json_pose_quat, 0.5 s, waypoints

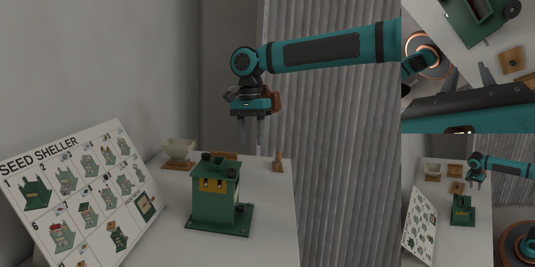R 478 -288 205, -6 11 -99, 77 -63 -11, 46. Camera 659 549 446, -4 -97 -25, -100 4 1
{"arm": {"position": [0.478, -0.288, 0.205], "rotation": [0.060, -0.903, -0.425, 0.003], "gripper": 0.046}}

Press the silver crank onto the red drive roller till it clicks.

{"arm": {"position": [0.372, -0.478, 0.149], "rotation": [0.134, -0.829, -0.539, -0.075]}}
